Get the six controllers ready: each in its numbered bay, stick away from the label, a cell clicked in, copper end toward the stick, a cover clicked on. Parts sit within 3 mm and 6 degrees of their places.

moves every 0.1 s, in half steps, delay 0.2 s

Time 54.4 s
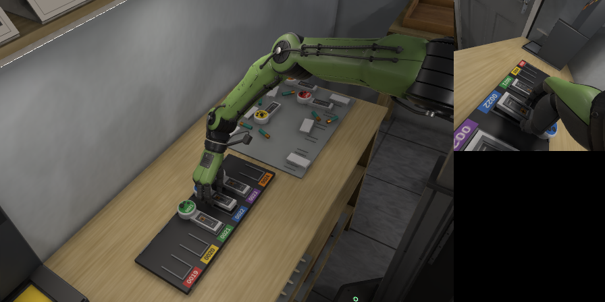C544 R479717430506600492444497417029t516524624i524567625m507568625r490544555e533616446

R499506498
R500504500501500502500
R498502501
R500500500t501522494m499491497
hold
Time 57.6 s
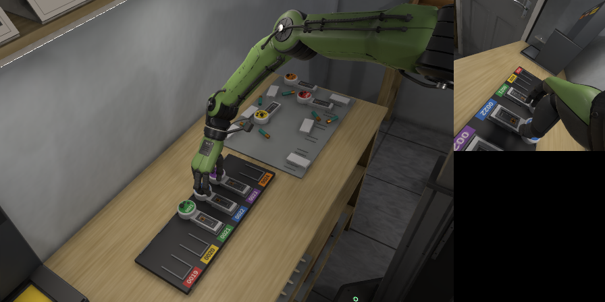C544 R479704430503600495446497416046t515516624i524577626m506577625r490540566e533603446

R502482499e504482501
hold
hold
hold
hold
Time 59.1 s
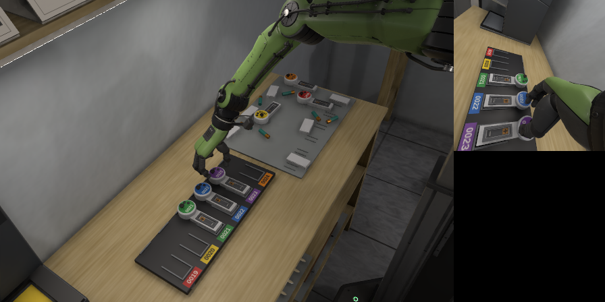C544 R481704446515599499409514461046t515516624i524577626m506577625r490540566e537595449

R507506559508556504500
R507502561508556505500
R509498560507556508500
R509494559506554511500
R509492554506546511500
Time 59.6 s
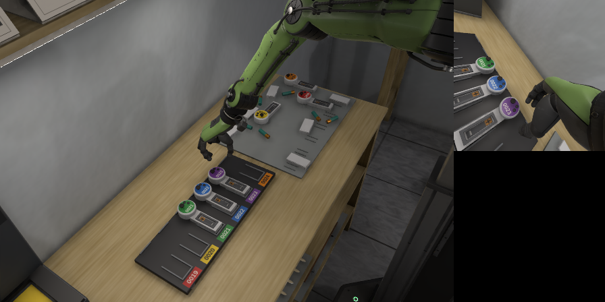C544 R483706460514599498401514509046t515516624i524577626m506577625r490540566e539594451

R508492544506536511500
R505494530503526509500
R502494518502516506500
R503496509
hold
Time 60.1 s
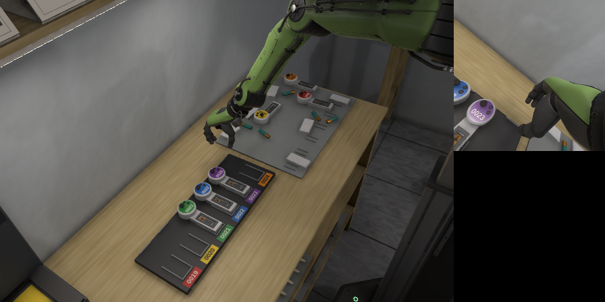C544 R484704473504600499412504547046t515516624i524577626m506577625r490540566e541593453

hold
hold
B496500502
B486500510
B471499521
R501500504 B458499530
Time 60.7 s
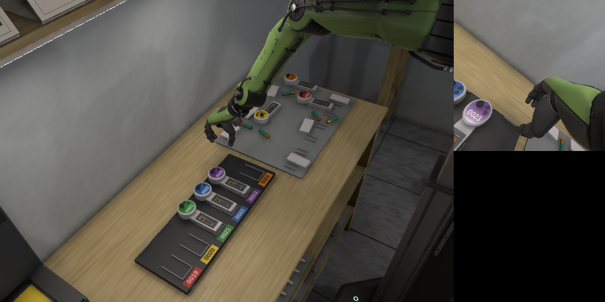C544 R485704475503600500413503549046t515516624i524577626m506577625r490540566e542593453

R503500503 B448498536
R503500503 B443498540
B442498540
B446498536
B455499531
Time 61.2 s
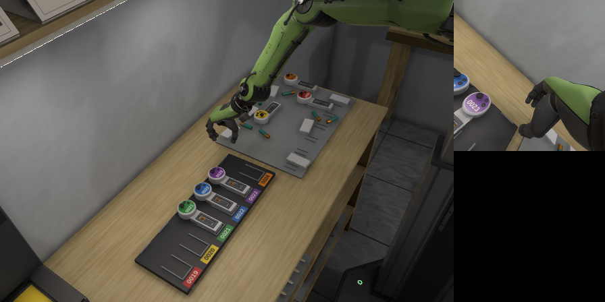C544 R487704478503600500407503537046t515516624i524577626m506577625r490540566e545593462

B467499522
B481500513
R499500496 B494500500
B501500483
B502500465
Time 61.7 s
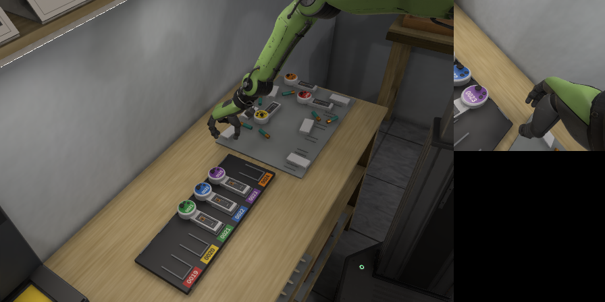C544 R488704481503600500404503529046t515516624i524577626m506577625r490540566e548593471

R501500504500502500500 B501500450
R503500509 B500500439
B499500434
B500500433
B500500440
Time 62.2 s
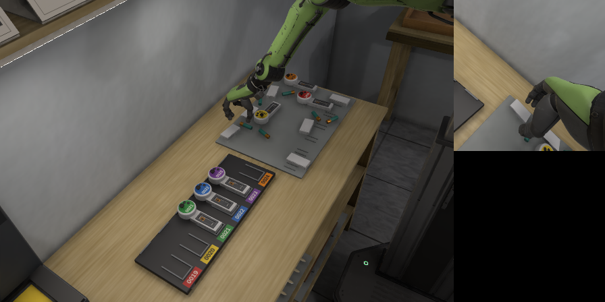C544 R501704507503600500411503545046t515516624i524577626m506577625r490540566e557593485

B500500451
B500500465
B500500482
R499498496
R498498494
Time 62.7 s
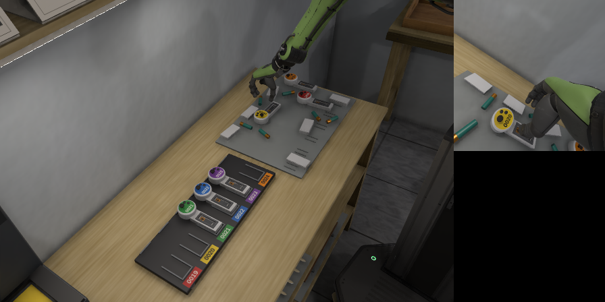C544 R522704532503600499421503561046t515516624i524577626m506577625r490540566e574593502

hold
hold
hold
R504510499500500500500
R507522495501500502500
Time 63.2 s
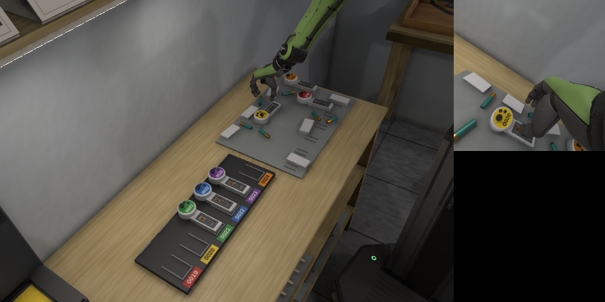C544 R521704532503600499421503561046t515516624i524577626m506577625r490540566e575593503

R513540495501500502500
R515554495501498502500
R511558496501498502500
R503554497501498504500
R499540498
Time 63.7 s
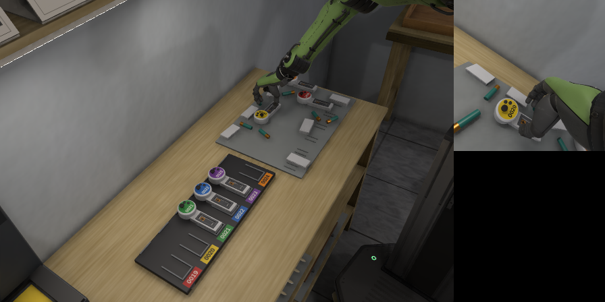C544 R524713531501600499420501560046t515516624i524577626m506577625r490540566e581603501

R499526498
R500512500
R500506500
hold
hold
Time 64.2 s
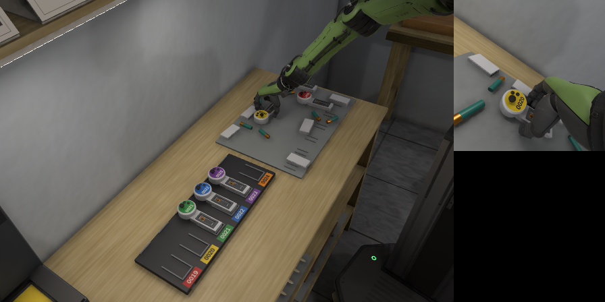C544 R525721531500600500420500560046t515516624i524577626m506577625r490540566e583615495

hold
Rt500505500i500495500m500496500
hold
Rt500505500i500494500m500496500
Rt500504500i500494500m500496500
Rt500504500i500494500m500496500
Rt500504500i500494500m500496500
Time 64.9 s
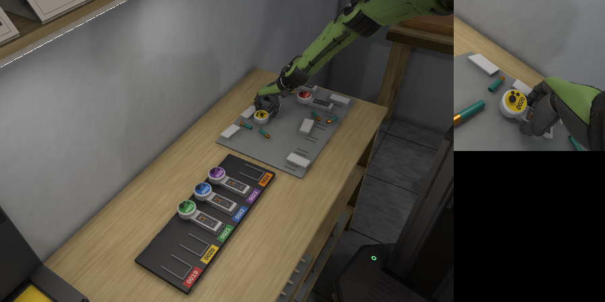C544 R524722531499600500420500560038t515520624i524573626m506574625r490540566e583616494

Rt500499500i500500499m500496501
Rm500495500
Rt501509498i499494499m500498499
Rt501519496i499489498m500495497r500500497
Rt502525493i498487497m500492496
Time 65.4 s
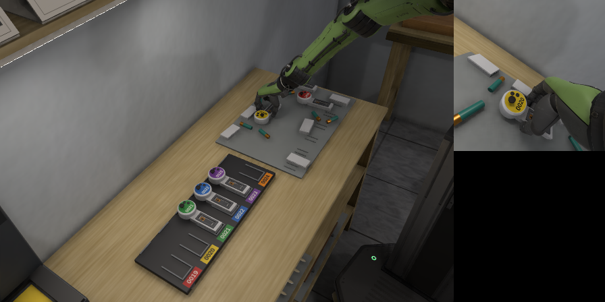C544 R524722531499600500420500560032t515521625i524569625m506568626r490540566e583616494

Rt502523494r500500497
R500496500i498487497m500491497r500500497
R500488500
R499466503r500500497
R499440503499502498500
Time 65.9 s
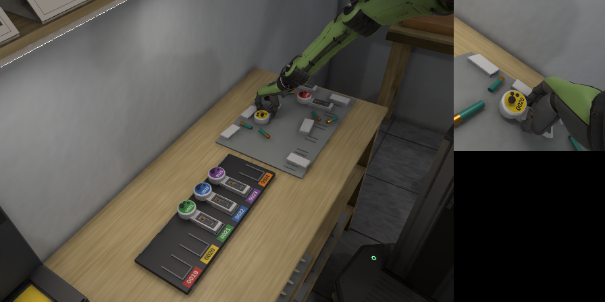C544 R524721531499600500420500560029t514524624i524567625m506568625r490540562e583616494

R494426502499502496500r500501497
R487428505499502496500
R482446509
R481466511497498499500t503522494r500501499
R485482512
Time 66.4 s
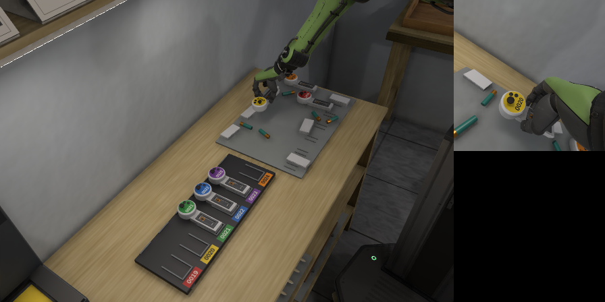C544 R522705532502600500421502561029t514524624i524567626m506568625r490541557e577596502

hold
Rr500501499
hold
hold
B500500505
B500500519
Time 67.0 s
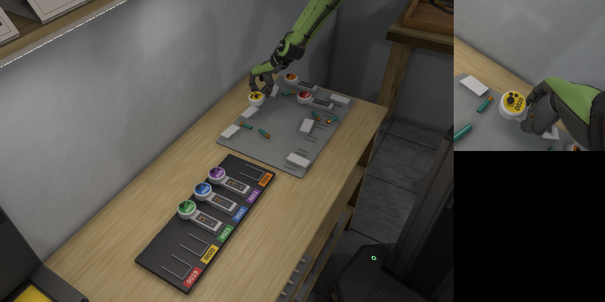C544 R519702534502600498420503560029t515524624i524567626m506568625r490543556e574592502

R497498497 B500500536
R496498495 B500500546
B500500543
B500500529
B501500511
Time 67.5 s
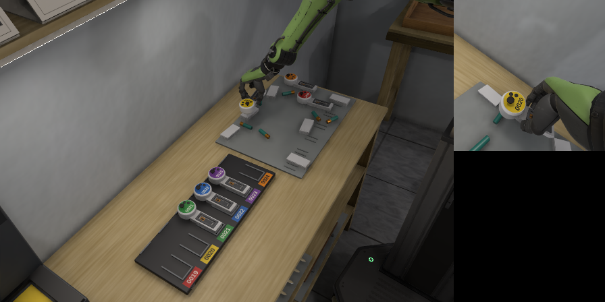C544 R509702521502600499415503553029t515524624i524567626m506568625r490543556e566592495

R504500505 B507500500
B517500498
B527500499
B536500499
B544500499
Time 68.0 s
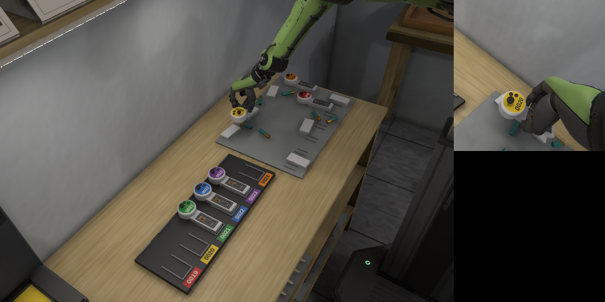C544 R502702512502600498412503548029t515524624i524567626m506568625r490543556e560592488

B552500499
B558500499
Rt504522494i498487496 B563500499
B566500499
B569500499
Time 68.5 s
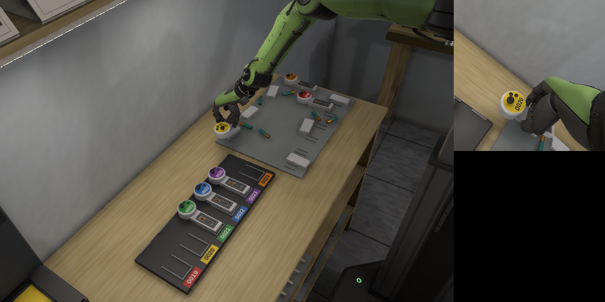C544 R488702492502600499413503548029t515524624i524567626m506568625r490543556e546592468

B569500500
B568500500
B565500499
B561500499
Ri499487496m499493498 B556500499
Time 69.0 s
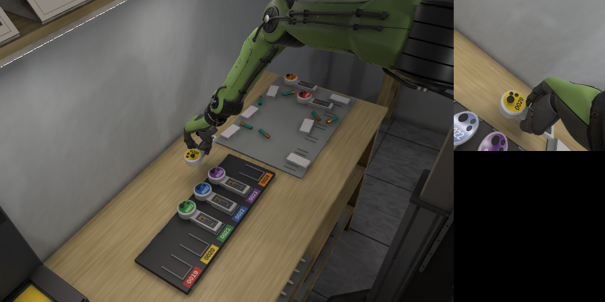C544 R466702461502600499413503549029t516524624i523567626m506568625r490543556e525592438

B550500499
B542500500
B533500500
B524500500
B515500500
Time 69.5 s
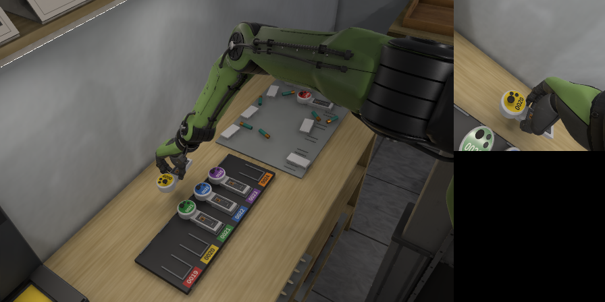C544 R451702439503600499413503549029t516524624i524567626m506568625r490543556e508592414

B505500498
B500500490
B499500476
R503500503 B500500460
R501500502 B500500447
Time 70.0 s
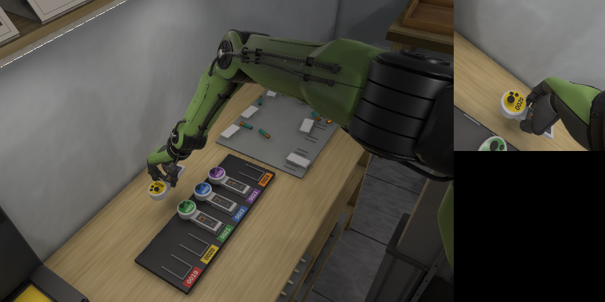C544 R447702434502600499413503550029t516524624i524567626m506568625r490543556e505592410

R501500502t502522494 B500500438
B500500432
R503498501 B500500428
B500500428
B500500432
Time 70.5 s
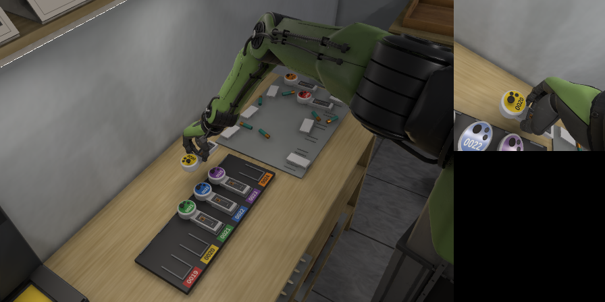C544 R471702461502600498425503566029t515524624i524567626m506568625r490543556e523592425

B500500440
B500500451
B500500464
R497500499 B500500478
R497500497
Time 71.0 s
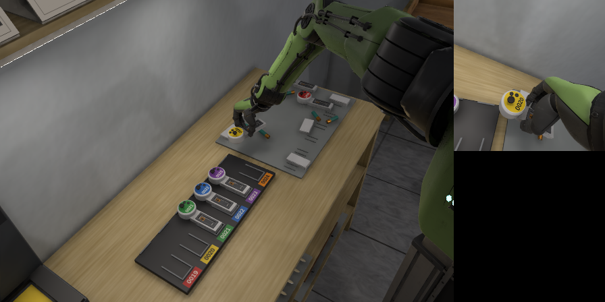C544 R506702486502600498443503582029t515524624i524567626m506568625r490543556e548592439

R496498495
hold
hold
hold
R483500500504504505500
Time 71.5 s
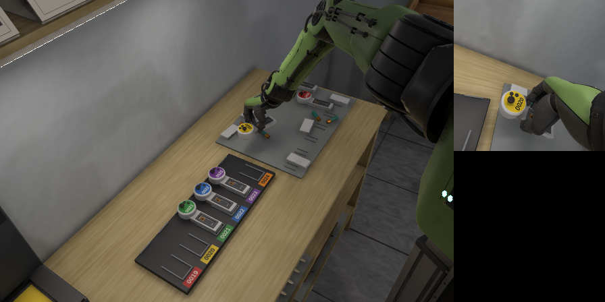C544 R512702489502600498446503584029t515524624i524567626m506568625r490543556e552592441

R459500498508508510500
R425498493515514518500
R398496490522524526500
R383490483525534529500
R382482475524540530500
